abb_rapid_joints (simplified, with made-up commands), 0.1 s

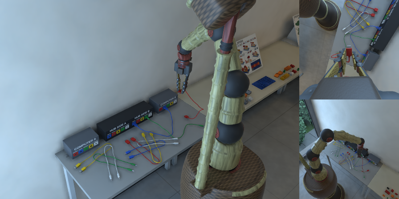R joints 17 8 27 97 -1 47 -135, 539 -161 346, 0 -1 -100, 88 47 0, 19. Torso joints 341. Base. Camera -592 879 1423, 65 -46 -61, -57 -82 3
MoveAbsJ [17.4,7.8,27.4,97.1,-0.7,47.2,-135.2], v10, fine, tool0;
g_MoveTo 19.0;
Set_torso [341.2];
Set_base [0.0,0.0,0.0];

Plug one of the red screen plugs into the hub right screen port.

MoveAbsJ [15.3,6.9,29.6,99.9,-0.4,42.8,-123.7], v300, fine, tool0;
g_MoveTo 9.3;
Set_base [0.1,0.0,0.0];
